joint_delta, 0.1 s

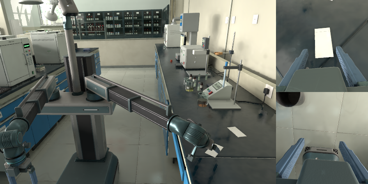R joints -17 136 163 0 -90 17, 719 37 815, 0 0 -100, 0 -100 0, 80. L joints 41 193 238 -47 -96 96, 540 833 892, -57 47 -67, 65 76 -1, 64. Torso joints 565. Camera 1281 556 1446, -94 -6 -35, -6 100 -3

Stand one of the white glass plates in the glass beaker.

L505500500519506498500
